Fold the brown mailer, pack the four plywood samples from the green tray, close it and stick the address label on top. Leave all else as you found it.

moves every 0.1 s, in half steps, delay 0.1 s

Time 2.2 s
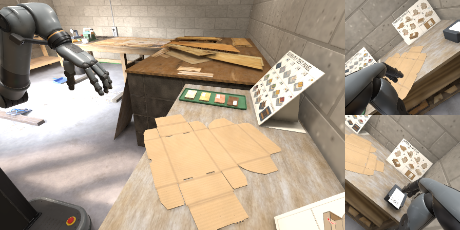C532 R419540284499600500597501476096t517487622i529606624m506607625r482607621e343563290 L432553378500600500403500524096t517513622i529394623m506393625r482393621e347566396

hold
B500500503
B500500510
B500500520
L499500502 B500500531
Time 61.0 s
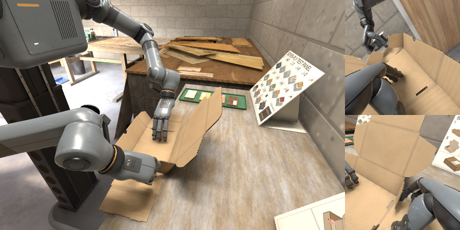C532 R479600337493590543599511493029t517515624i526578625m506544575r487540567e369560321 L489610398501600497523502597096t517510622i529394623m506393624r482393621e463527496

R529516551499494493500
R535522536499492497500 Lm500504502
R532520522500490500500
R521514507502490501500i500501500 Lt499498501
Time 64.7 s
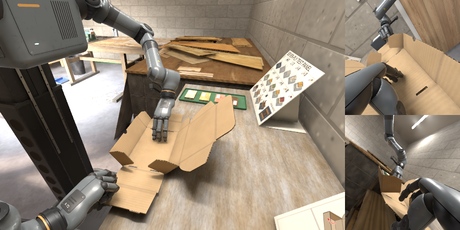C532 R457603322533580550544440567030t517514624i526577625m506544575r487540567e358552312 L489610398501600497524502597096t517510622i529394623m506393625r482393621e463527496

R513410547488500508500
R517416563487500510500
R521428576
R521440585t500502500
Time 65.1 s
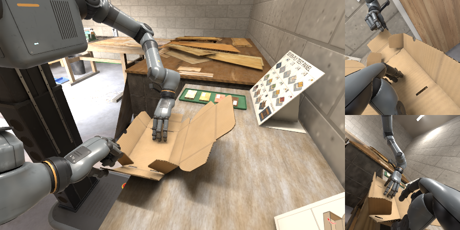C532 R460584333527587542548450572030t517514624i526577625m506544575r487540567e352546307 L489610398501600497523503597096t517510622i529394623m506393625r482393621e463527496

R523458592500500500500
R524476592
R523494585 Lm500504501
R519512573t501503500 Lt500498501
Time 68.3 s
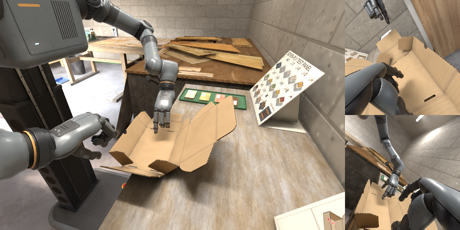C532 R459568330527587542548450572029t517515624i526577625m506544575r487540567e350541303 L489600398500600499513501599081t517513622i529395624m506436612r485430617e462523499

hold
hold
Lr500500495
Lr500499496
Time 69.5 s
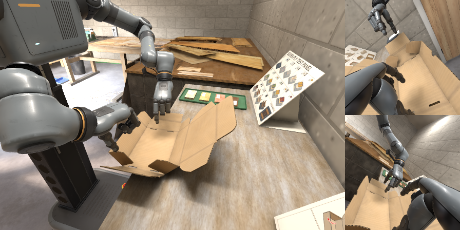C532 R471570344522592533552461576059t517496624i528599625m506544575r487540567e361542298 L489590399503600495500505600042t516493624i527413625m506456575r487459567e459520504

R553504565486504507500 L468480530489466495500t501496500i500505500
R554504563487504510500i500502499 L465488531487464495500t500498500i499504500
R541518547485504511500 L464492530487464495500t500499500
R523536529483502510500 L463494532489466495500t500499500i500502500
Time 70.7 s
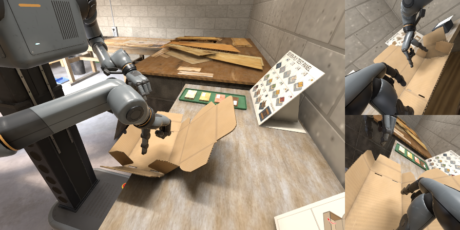C532 R487595363500600502558498581069t517487622i529601625m506544575r487540567e394550304 L467585417523595479434531568030t517485624i526422625m506456575r487460567e388533514

R498572499 L497552503495476496500
R500550500 L505558498498488499500
R502526501 L510558498498494499500
Ri500505498 L510556498500494500500
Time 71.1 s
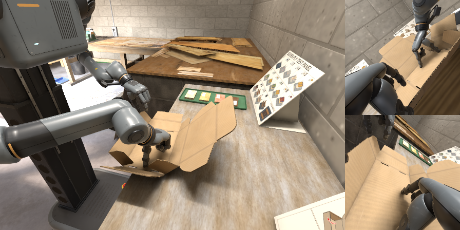C532 R486610363501600502558498581070t517485621i528600625m506544575r487540567e393552307 L466597418530593480424536554030t517485624i526422625m506456575r487460567e369539498

Rt501503501i501507498 L525550493500494500500
Rt501503501i501508497 L547538487500492500500
Rt501503501i501508497 L556510486501496503500
R500512500i501507497 L552482485504506506500
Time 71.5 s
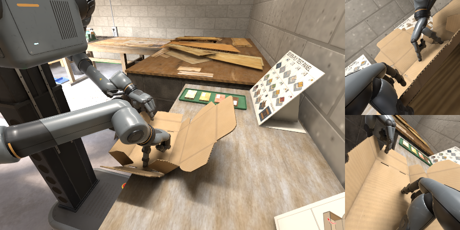C532 R486610362501600502558498581072t517485621i529603624m506544575r487540567e393552307 L473606416531593481421536550030t517485624i526422625m506456575r487460567e370546488

Rt500504501 L546466473505516509500
L541464459506522511500
Rt500505502i501507498 L529470441509526510500t500498500
Ri501507497 L515478428509528510500
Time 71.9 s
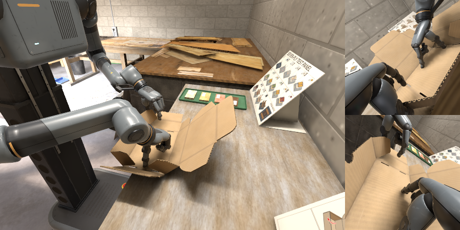C532 R486610363501600501558498581072t517485621i529604624m506544575r487540567e393553307 L481601411524595482425530559031t517487624i526422625m506456575r487460567e393550499

L498490428509526510500
Rt500507502 L483502432509520510500t501497499
Ri500501500 L471512445504512506500
Ri500499501 L469516459
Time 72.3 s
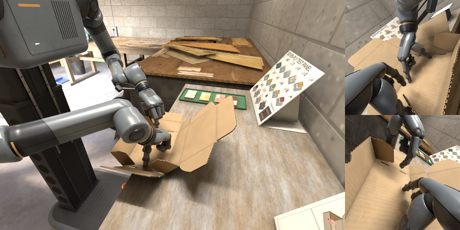C532 R487610363500600500558499581076t517485621i530610621m506544575r487540567e393553307 L480599394513598485436520574030t516485624i526422625m506456575r487460567e414553498

Rt501508502i500497501 L474516474500498500500
Rt501508503i500496502 L481514488500492500500t501499500
Ri500496502 L508498512500490500500
Rt501509503i499495502 L540480534499492502500
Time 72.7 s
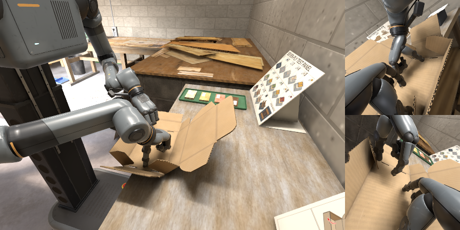C532 R486610363501600500558499581075t517485621i529610622m506544575r487540567e393553307 L475602390513598486434519573028t517483623i526422625m506456575r487460567e410557492

Ri499494502 L551482554499494508500t501501501
L545498564500496515500t500502501
Rt501509502i500496501 L539504568499498519500
Rt501510503 L537506567498498521500
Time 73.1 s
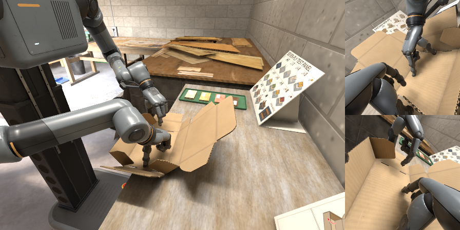C532 R487610363501600501558499581073t517485621i529605624m506544575r487540567e393553307 L485599402506599486430514570029t517484624i526422625m506456575r487460567e415552499

L538506565500498522500
Rt501511503i500498501 L538506565500498522500
L549510559499496523500
Rt501510502 L563518548497490527500
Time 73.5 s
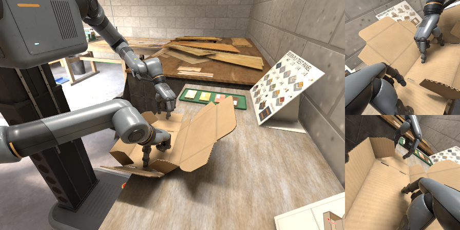C532 R487610363501600501558498581072t517486621i529605624m506544575r487540567e393553307 L492601417491598485427504569029t517485624i526422625m506456575r487460567e424541510

Rt501509502i500498501 L570520540496488531500
Rt501508502 L571522538496488531500
Rt501506501 L578520515494488530500
L582520484493488532500
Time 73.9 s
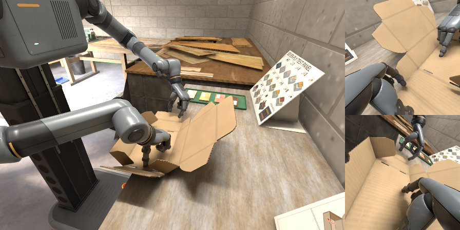C532 R486610362501600501558499581071t517487622i529606624m506544575r487540567e393552307 L507605426471594480422489562029t517485624i526422625m506456575r487460567e437534510

L546520452498490525500
L495518435503492514500
Rt500505501 L461502458503490503500
L452482491500484496500
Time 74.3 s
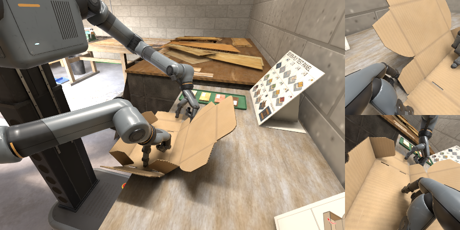C532 R487610362501600501558499581071t518487621i529605624m506544575r487540567e393552307 L512608415458587476421477556029t517485624i526422625m506456575r487460567e448539499

Rt500505501 L446470499497480492500
Rt500505501 L443466487496480490500
L447468465496482490500
Rt500505501 L454476449496484490500i500502500
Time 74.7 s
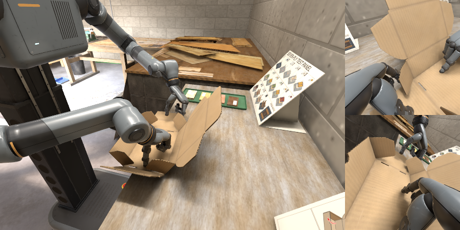C532 R487610363501600501558499581071t517487621i529605624m506544575r487540567e393552307 L500602413468589469412484544030t517485624i526421625m506456575r487460567e437540505

L469490439494490489500
L484504435496500490500i500502499
Rt500505501 L499516439498506495500
L513522449498508499500
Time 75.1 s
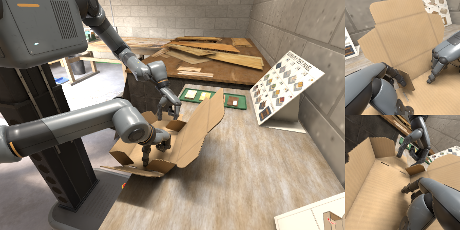C532 R486610363501600501558499581071t517487621i529605624m506544575r487540567e393552307 L495600400476591465409492541029t517485624i526424625m506456575r487460567e429548500

L519520465498510499500i500499500
L517516479500510500500
L504498512500512500500i500498501e520478519
L488478549500516500500i500498501
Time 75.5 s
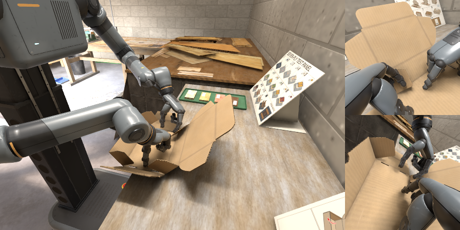C532 R486610363501600501558499581071t517487621i529605624m506544575r487540567e393552307 L497604394474590466412492547029t517485624i526424624m506456575r487460567e435551494

L483474562499520491500i500498501
Ri500499500 L485482557498522480500i500499500
L492490536498516484500
L497498512500508494500
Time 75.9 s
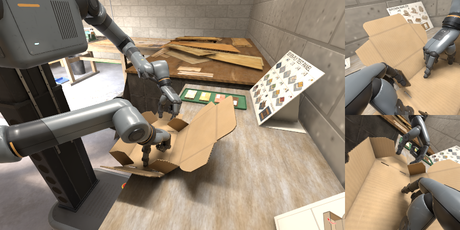C532 R486610363501600501558499581071t517487621i529604624m506544575r487540567e393553307 L494599406478593469419501559030t517485624i526422625m506456575r487460567e434541506

Rt500505501
L503502499
hold
hold
Ri500501500 L499496517499506493500
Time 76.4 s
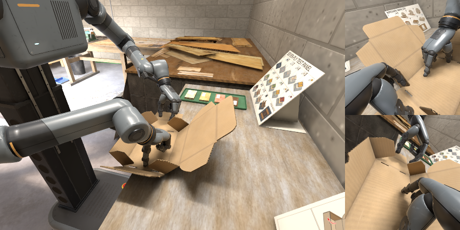C532 R486610363501600501558499581070t517487621i529604624m506544575r487540567e393553307 L494599407479593470421502561030t517485624i526422625m506456575r487460567e433539508

L495490539495514481500
Ri500501499 L490488550496520474500
L487488553497524471500
L487498547496526474500
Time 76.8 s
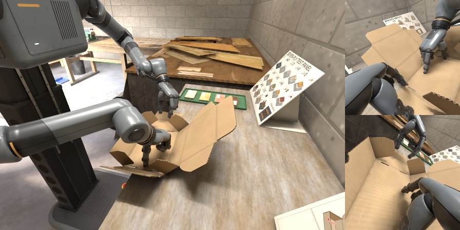C532 R486610363501600501558499581071t517487621i529605624m506544575r487540567e393553307 L493597414488594469428513568030t517485624i526422625m506456575r487460567e430532515

L489510541491528481500
L493514534489526485500
Ri500501499 L494514530490522487500
Ri500502499 L496514531492520488500e566418493
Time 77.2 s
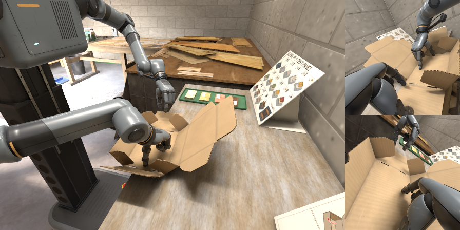C532 R486610363501600501558499581071t517487621i529604624m506544575r487540567e393553307 L490597423498594465446528579030t517485624i526422625m506456575r487460567e435514521

L499514539494520484500e550438488
Ri500503498 L492516540492524484500
L491516542489526485500
Ri501504498 L488518540489528485500
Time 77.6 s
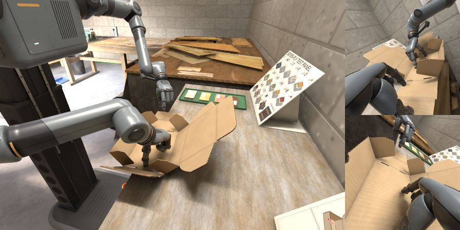C532 R486610363501600501558499581071t517487621i529605624m506544575r487540567e393552307 L490600431503591459464539585030t517485624i526422625m506456575r487460567e446501519

L488518538490528483500
Ri501504498 L492522536489524485500
Ri501505498 L493544523480514490500
Ri501505497 L495560502474506496500
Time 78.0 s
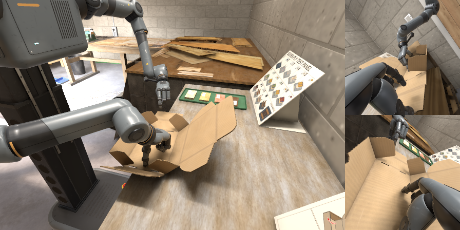C532 R486610363501600501558499581071t517487621i529605624m506544575r487540567e393552307 L487603439506588452485548586030t517485624i526422625m506456575r487460567e448502518

L492544466483502499500
L490512442
L491472453500498500500
L496440479
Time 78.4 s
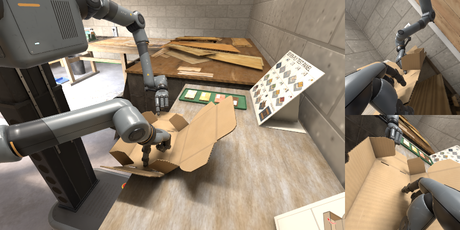C532 R486610363500600500558499581071t517487621i529606623m506544575r487540567e393552307 L485611434506580440491560580030t517485624i526422625m506456575r487460567e450514514

Ri501505497 L496418483506500500500
L495408470513500501500
L492408451514500502500t500499499
L487416436514500502500
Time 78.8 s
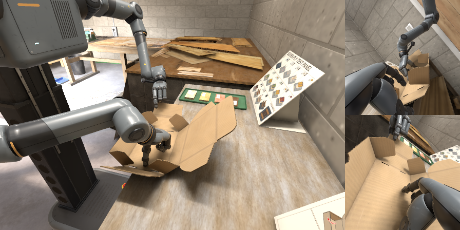C532 R486610363500600500558500581071t517487621i529606623m506544575r487540567e393552307 L483595429506583444490556582030t517486624i526422625m506456575r487460567e447502519

L484426424510500502500e504470500
L483438415t500498500
L480458407
L476476406t500497500
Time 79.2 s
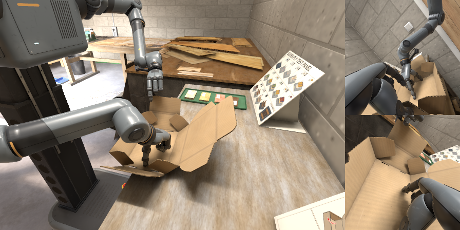C532 R486610363500600500558500581071t517488621i529607623m506544575r487540567e393552307 L480579412506587451490550586031t517486623i526422625m506456575r487460567e447495519

Ri501505497 L481494416t501497500
L486510429500500500500
L490526442t501497500
L494532456
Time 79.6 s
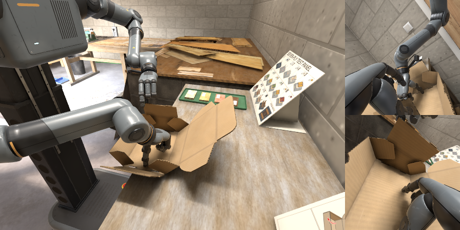C532 R486610363500600500558500581071t517488621i529607623m506544575r487540567e393552307 L475577394505587451490549586030t516485623i526422625m506456575r487460567e446514516

L503516497
L511492535
L515480554t500501501
L514480560
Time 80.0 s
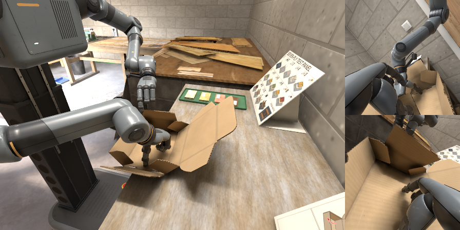C532 R486610362500600500558500581071t517488621i529607623m506544575r487540567e393552307 L475579392505587451490549586027t517483623i526422625m506456575r487460567e445518515

L521492576
L528502594t501500500
L531508602
L526504595t500501499
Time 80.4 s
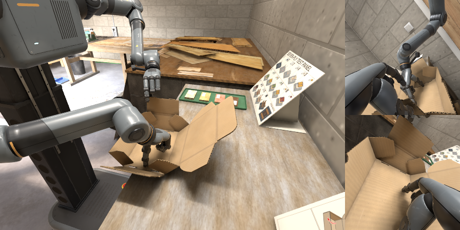C532 R486610362500600500558500581071t517488621i529607623m506544575r487540567e393552307 L479577409506587451490550586029t517484624i526422625m506456575r487460567e448495519

Ri500504498 L514470560
L506440522
L501456503
L502486496
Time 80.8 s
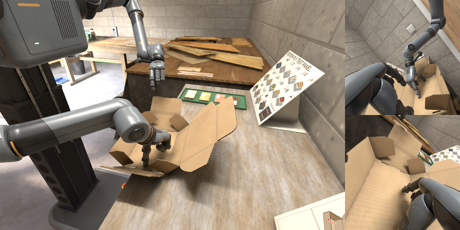C532 R486610363500600500558500581072t517487621i529607623m506544575r487540567e393552307 L482572423506587450490550586029t517485623i526422625m506456575r487460567e442482521

hold
Rt501504501
hold
hold
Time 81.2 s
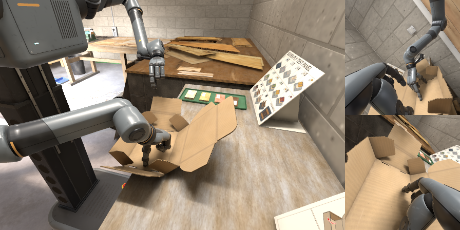C532 R486610363500600500558500581072t517487621i529607623m506544575r487540567e393552307 L482568423505587451490550586030t517485623i526422625m506456575r487460567e441481521

hold
hold
Ri500503498
Ri500503498
hold
hold
hold
hold
Rt500505501i500504498
hold
hold
hold
hold
hold
hold
hold
hold
hold
hold
hold
hold
hold
hold
hold
Ri500503498
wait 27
Le491510505
hold
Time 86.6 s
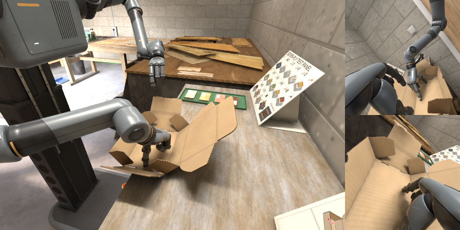C532 R486610363500600500558500581071t517488621i529607623m506544575r487540567e393552307 L482568423505587451490550586030t517485623i526422625m506456575r487460567e441481521

Le491512505
Le488514508
L502502501
Le488512508
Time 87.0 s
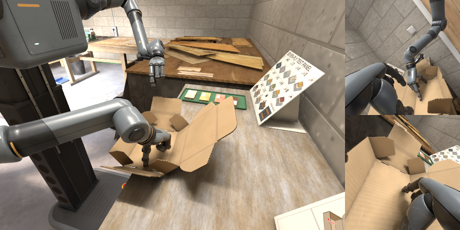C532 R486610363500600500558500581071t517488621i529607623m506544575r487540567e393553307 L482568423505587451490550586030t517485623i526422625m506456575r487460567e439484522

Le485518509
Le487524505
Le486520507
Le486520507
